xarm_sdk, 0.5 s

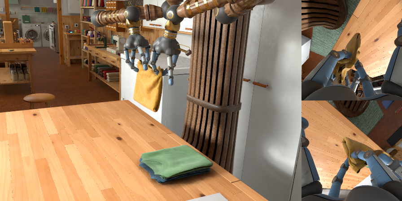R 469 33 1147, -3 24 -97, 27 94 22, 195, tips 0 -142 158, 12 -1 176, 0 120 173, -12 1 175. L 446 194 1157, 4 -28 -96, 29 92 -25, 195, tips 0 151 152, 13 -1 178, 0 -121 173, -10 1 176. Base. Camera 1271 1374 1440, -53 -80 -28, -84 54 3
right.set_servo_cartesian([469.2, 32.8, 1146.8, 167.2, -5.3, 165.4])
right.set_gripper_position(850)
right.move_thumb(0.0, -141.8, 158.0)
right.move_index(11.7, -0.9, 176.2)
right.move_middle(0.0, 120.3, 173.4)
right.move_ring(-11.6, 0.8, 175.1)
left.set_servo_cartesian([445.8, 194.1, 1157.4, -165.3, 6.9, 164.4])
left.set_gripper_position(850)
left.move_thumb(0.0, 151.2, 152.0)
left.move_index(13.1, -1.3, 177.8)
left.move_middle(-0.2, -120.6, 173.5)
left.move_ring(-9.7, 1.0, 175.7)
base.move(0.0, 0.0, 0.0)

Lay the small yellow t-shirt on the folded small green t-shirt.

right.set_servo_cartesian([469.2, 33.0, 1146.9, 167.2, -5.3, 165.4])
right.move_thumb(0.0, -141.6, 158.1)
right.move_index(-1.1, 0.3, 168.4)
right.move_ring(0.4, -0.4, 167.5)
left.set_servo_cartesian([445.8, 194.4, 1157.4, -165.3, 6.9, 164.4])
left.move_thumb(0.0, 151.1, 152.1)
left.move_index(-0.4, 0.4, 169.7)
left.move_middle(-0.2, -120.9, 173.3)
left.move_ring(2.8, -0.4, 168.0)
base.move(0.0, 7.4, 0.0)
